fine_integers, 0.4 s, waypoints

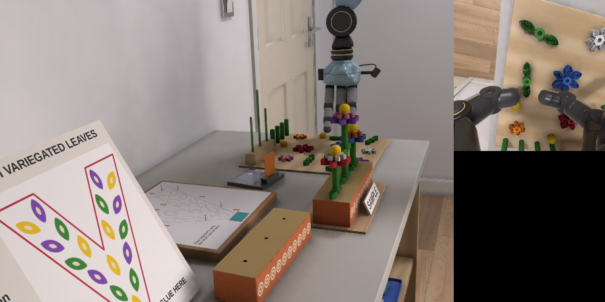R 569 -63 60, -1 5 -100, -20 98 5, 23, tips 0 -24 158, 30 122 160, 0 22 160, -30 119 162. Camera 167 1375 442, 46 -84 -29, -89 -46 -7
56879,-6294,6015,3079,-31155,-754,2314,0,-2446,15774,3034,12172,15966,0,2198,15999,-3034,11946,16161

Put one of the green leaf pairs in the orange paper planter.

56676,-6161,3612,3609,-31092,-886,2367,0,-2453,15749,3034,12522,15617,0,2222,16005,-3034,12111,15971
